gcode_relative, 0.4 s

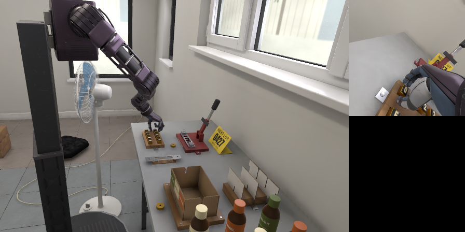R 426 21 34, 0 0 -100, 97 -24 0, 31, tips 13 17 104, 20 61 105, 5 61 105, -8 34 56, -18 33 50. Base. Camera -94 -1102 612, 46 81 -37, 88 -47 6

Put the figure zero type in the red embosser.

G91 G1 X-0.1 Y-0.2 Z-0.3 A0.0 B0.0 C0.0 S22.0
M100 (thumb) -0.1 5.2 0.0
M100 (index) 0.0 -5.1 0.0
M100 (middle) 0.0 -4.6 0.2
